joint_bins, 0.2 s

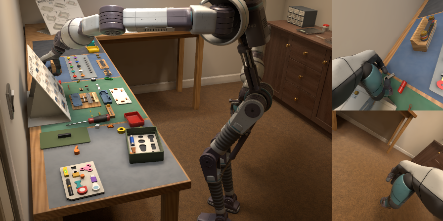R joints 11 63 -86 110 -23 -82 160, 74 -415 515, 0 -1 -100, 50 -86 1, 60, tips 21 18 153, 30 98 155, 6 98 154. L joints 112 34 -121 59 75 -38 53, 974 337 906, 0 1 -100, -98 -19 0, 10, tips 24 -37 133, 26 -79 136, 9 -55 93. Torso joints 501. Base. Camera -431 1791 1676, 38 -81 -45, -90 -43 2

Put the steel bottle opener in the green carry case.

128 128 128 128 128 128 128 129 128 128 128 128 128 128 128 128 128 123 125 131 117 131 129 126 20 128 128 128 128 128 128 128 128 128 128 128 128 128
